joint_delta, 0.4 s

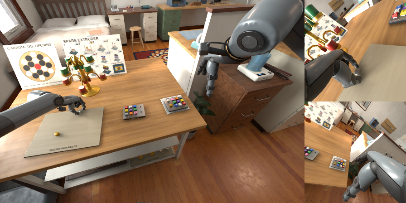R joints 58 70 -24 118 -110 98 -129, 493 -154 1142, 0 0 -100, 100 0 0, 96, tips 17 -13 122, 29 106 123, 6 107 125, -18 107 121. L joints 20 78 -38 88 84 -34 -7, 586 474 825, 1 -1 -100, -96 27 -2, 13, tips 16 -26 123, 25 -67 125, 6 -44 75, -13 -40 67. Torso joints 648. Camera 130 5 1404, 69 5 -72, 7 -100 0

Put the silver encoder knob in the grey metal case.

L500502501503501499502493t501496500i499506500m500500500r500500500
